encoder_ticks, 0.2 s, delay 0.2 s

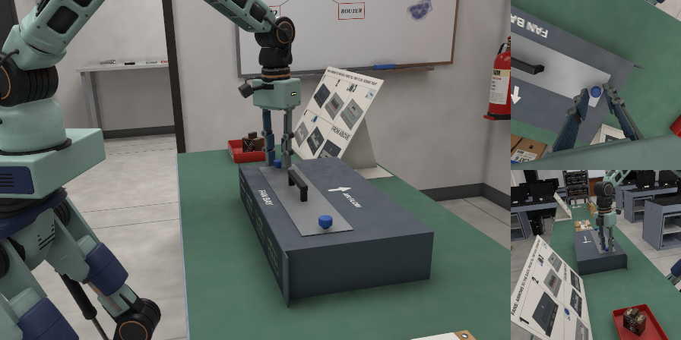R joints 15 47 48 94 -40 58 -12, 535 160 28, 0 0 -100, -85 52 0, 34. Torso joints 357. Camera 657 -832 332, -17 93 -32, 99 16 -4
2218,2580,2593,3120,1591,2703,1912,34,357

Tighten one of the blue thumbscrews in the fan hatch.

2279,2647,2711,3119,1476,2764,1405,34,358
